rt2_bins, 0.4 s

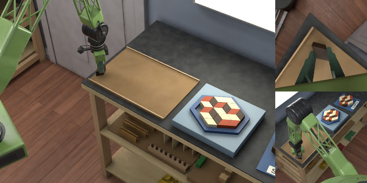R 670 200 49, 0 0 -100, 27 96 0, 31. Base. Camera 39 -1288 1485, 34 62 -70, 85 -52 -4

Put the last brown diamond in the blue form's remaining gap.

0 150 85 166 129 128 144 203 128 128 128
